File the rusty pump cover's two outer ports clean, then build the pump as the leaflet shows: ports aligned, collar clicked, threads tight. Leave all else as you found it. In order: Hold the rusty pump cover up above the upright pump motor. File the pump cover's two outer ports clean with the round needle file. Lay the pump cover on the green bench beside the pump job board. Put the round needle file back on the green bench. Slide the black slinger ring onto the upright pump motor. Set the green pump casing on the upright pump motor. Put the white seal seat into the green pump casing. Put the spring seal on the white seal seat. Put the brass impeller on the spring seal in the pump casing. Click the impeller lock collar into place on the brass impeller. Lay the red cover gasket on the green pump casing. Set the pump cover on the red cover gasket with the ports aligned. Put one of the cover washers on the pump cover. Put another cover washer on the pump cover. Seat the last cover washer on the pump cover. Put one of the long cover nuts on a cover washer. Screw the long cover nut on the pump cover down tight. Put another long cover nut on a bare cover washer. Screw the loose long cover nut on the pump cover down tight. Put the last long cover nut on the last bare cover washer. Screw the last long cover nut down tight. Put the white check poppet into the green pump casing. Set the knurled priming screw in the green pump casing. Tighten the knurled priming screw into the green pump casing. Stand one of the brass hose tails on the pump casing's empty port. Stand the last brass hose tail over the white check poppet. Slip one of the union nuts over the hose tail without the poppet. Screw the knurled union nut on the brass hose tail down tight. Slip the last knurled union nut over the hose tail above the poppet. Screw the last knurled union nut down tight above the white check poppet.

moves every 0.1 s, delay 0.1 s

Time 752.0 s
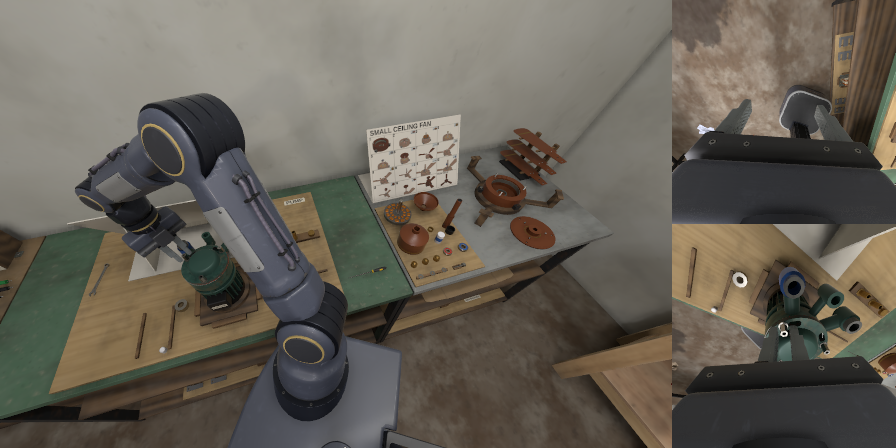C551 R402642338517598496542496590016e458545323 L364620165501600501498499600092e431538198 E424552

R501499500491447502500
R501499500491446502500
R501499500491447502500
R501499500490446502500
R501499499490446502500
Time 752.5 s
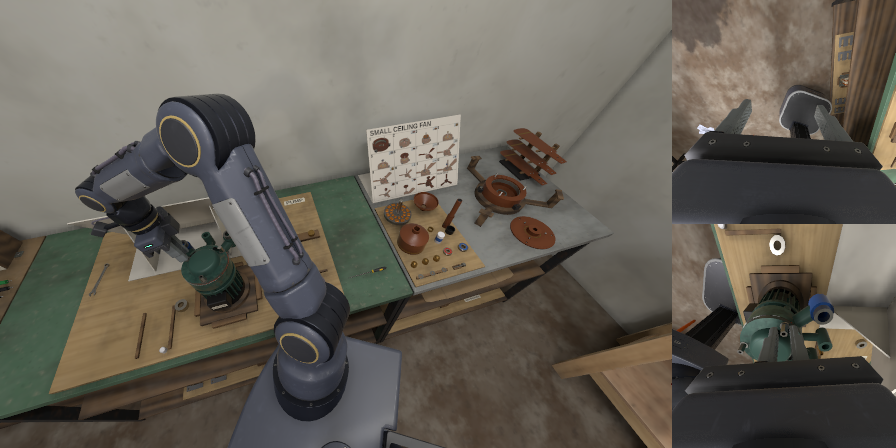C551 R402641338517598496448512585016e460547328 L364620165501600501498499600092e431538198 E424552

R501500499491446502500
R501500499491447503500
R501500500491446503500
R501499500491446502500
R501499499491447502500
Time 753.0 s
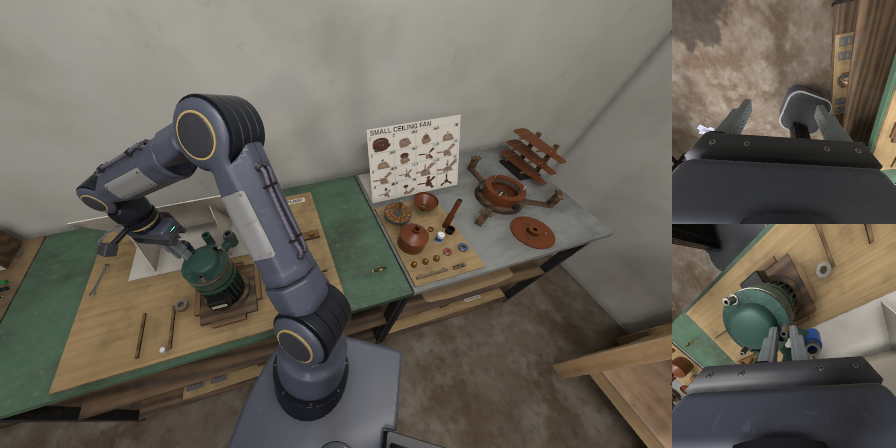C551 R402642338517598496401517500016e462549333 L364620165501600501498499600092e431538198 E424552

R501499500491447502500
R502500500493459502500
R501500500496478501500
hold
hold
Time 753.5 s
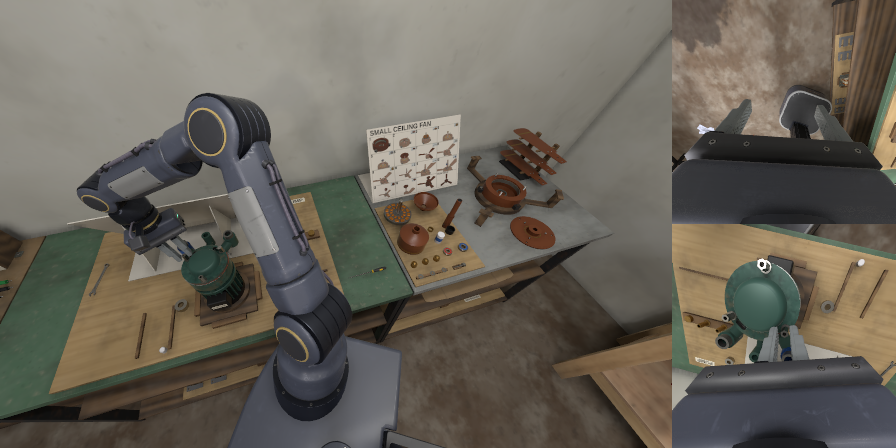C551 R402642338517598496418512444016e463550336 L364620165501600501498499600092e431538198 E424552

R501499499500501500484
hold
hold
hold
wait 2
R501499500502512499500
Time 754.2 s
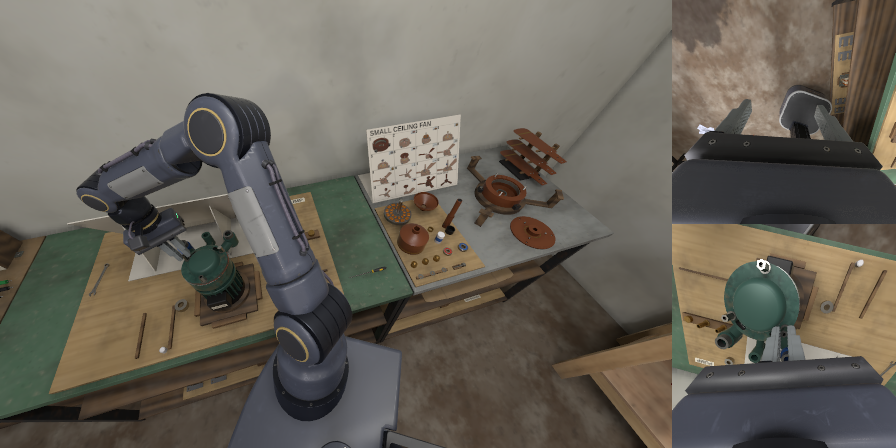C551 R402642338517598496418512445010e463550336 L364620165501600501498499600092e431538198 E424552

R501499500506533499500
R501499500509548498500
R501499500510553497500
R501499500510554497500
R502499500510554497500
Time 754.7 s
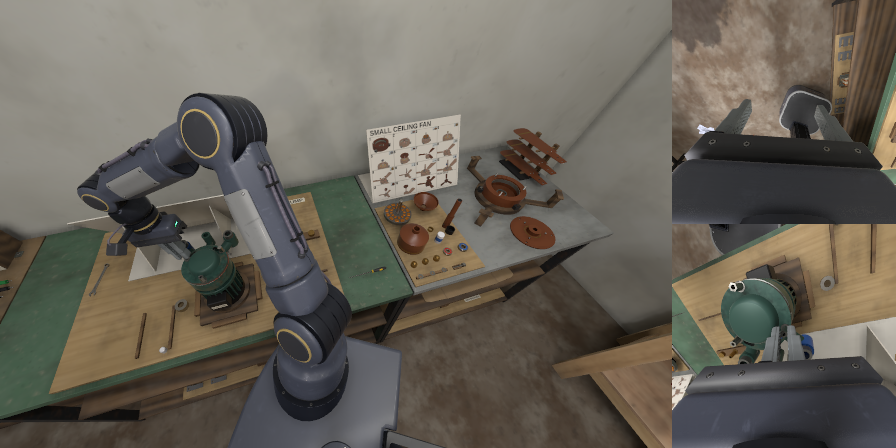C551 R401642338516599496402517514010e462548332 L364620165501600501498499600092e431538198 E424552

R502499500509553497500
R502499500509553497500
R502499500509553497500
R502499500509554497500
R502499500508553497500
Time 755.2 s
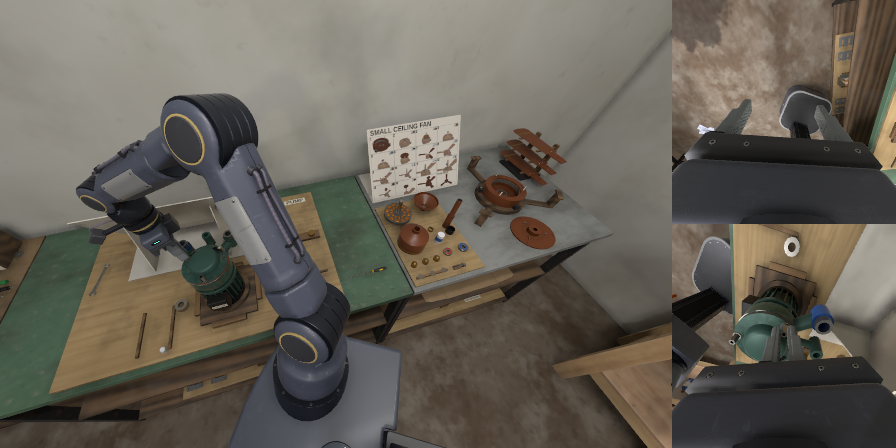C551 R402641338516599496460510591009e460546327 L364620165501600501498499600092e431538198 E424552

R502500499509553498500
R502500499509554498500
R502499499509555497500
R502499499509554497500
R502499499510554497500
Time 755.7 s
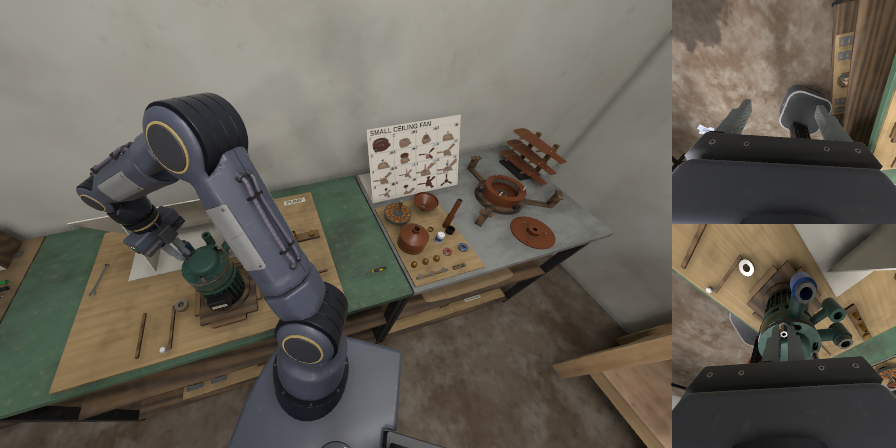C551 R402641338517599496554495584009e458544322 L364620165501600501498499600092e431538198 E424552

R502500499510554497500
R502500499509554497500e494499493
R502500499509553497500
R502500499509553497500
R502500499510554497500
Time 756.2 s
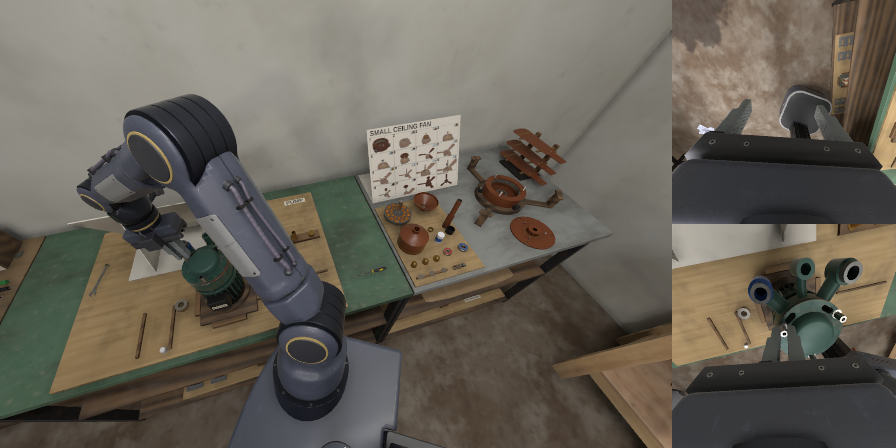C551 R402642338516599496599483498010e455543317 L364620165501600501498499600092e431538198 E424552

R502500499509553497500
R502500499509553497500
R501500499509554497500
R501500499509553497500
R501500499509553498500
